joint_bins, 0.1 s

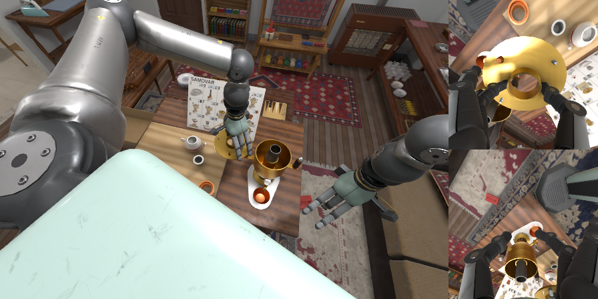R joints 106 32 -115 122 -69 4 18, 424 -140 340, -1 0 -100, -94 35 1, 40, tips 0 -30 145, 23 103 129, 0 28 147, -23 102 129. L joints 97 48 -112 115 -72 -3 40, 458 237 298, 0 -1 -100, 43 90 -1, 51, tips 0 37 145, 23 -77 145, 0 -32 147, -23 -77 145. Torso joints 902. Base. Head 35 58. Camera 109 37 872, 43 30 -85, 57 -82 0

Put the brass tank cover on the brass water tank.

128 128 128 128 128 128 128 83 128 128 128 128 128 128 128 128 128 128 128 128 134 112 126 119 130 137 136 73 128 128 128 128 128 128 128 128 128 128 128 128 128 128 128 128 128 128
